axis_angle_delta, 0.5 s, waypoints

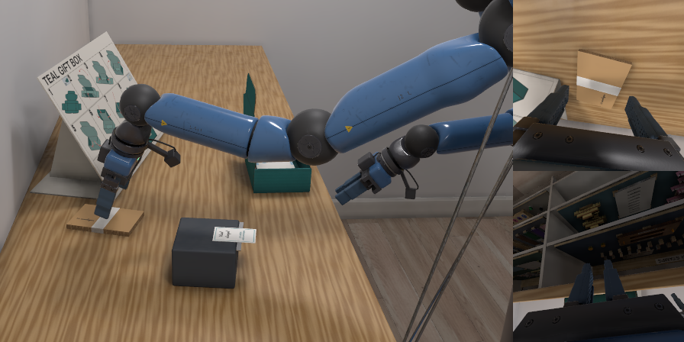R 317 -188 769, 73 0 -68, -3 100 -3, 21. L 766 125 866, 33 -15 -93, 3 99 -14, 94. Base. Camera 316 1312 1492, 13 -90 -41, -99 -15 4

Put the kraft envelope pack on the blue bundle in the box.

right position: 0.0 0.0 0.0
left position: 0.2 -0.5 -4.1; rotation: 0.60 -0.54 -0.59 0.1
base: 0.0 0.0 0.0
